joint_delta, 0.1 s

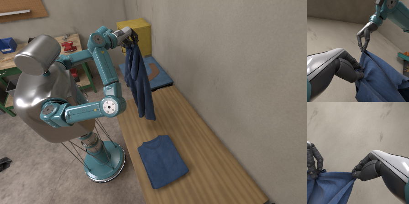R joints 102 28 -47 106 45 -85 58, 512 -79 1571, 62 31 -72, 74 7 67, 0, tips 15 40 125, 22 48 125, 5 46 124. L joints 75 32 -35 108 72 -47 11, 497 32 1502, 46 -68 -58, -32 48 -82, 2, tips 14 -33 124, 21 -49 125, 3 -52 127. Torso joints 477. Base. Camera 299 -811 1924, 26 61 -75, 91 -41 -2

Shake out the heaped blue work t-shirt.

R501500501500501500499500t506540477i495473485m501488493 L500501500501499500501498t506459479i496527484m503517490 B500500500
